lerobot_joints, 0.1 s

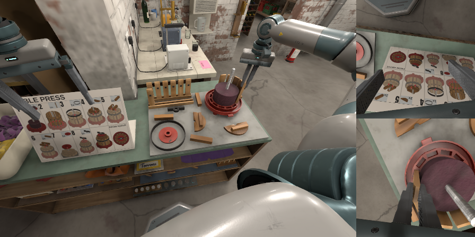R joints 116 81 -113 95 -86 92 -120, 505 -612 187, 0 0 -100, 72 69 0, 11. L joints 112 35 -88 111 -68 97 -103, 520 143 334, 0 0 -100, 0 100 0, 128. Torso joints 669. Base. Camera 124 -36 610, 58 -28 -76, -44 -90 0
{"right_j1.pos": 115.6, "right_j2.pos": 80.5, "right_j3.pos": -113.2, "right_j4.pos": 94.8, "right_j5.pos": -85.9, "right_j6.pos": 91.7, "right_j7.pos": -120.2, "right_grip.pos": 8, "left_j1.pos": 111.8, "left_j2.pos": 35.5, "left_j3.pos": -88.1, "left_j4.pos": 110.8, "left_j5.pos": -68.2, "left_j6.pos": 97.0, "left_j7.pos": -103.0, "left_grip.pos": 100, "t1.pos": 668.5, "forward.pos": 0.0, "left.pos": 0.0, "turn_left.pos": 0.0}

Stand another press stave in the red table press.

{"right_j1.pos": 115.0, "right_j2.pos": 80.7, "right_j3.pos": -113.3, "right_j4.pos": 95.0, "right_j5.pos": -86.1, "right_j6.pos": 90.9, "right_j7.pos": -120.2, "right_grip.pos": 0, "left_j1.pos": 111.8, "left_j2.pos": 35.5, "left_j3.pos": -88.1, "left_j4.pos": 110.8, "left_j5.pos": -68.2, "left_j6.pos": 97.0, "left_j7.pos": -103.0, "left_grip.pos": 100, "t1.pos": 668.5, "forward.pos": -0.1, "left.pos": -0.1, "turn_left.pos": 0.0}
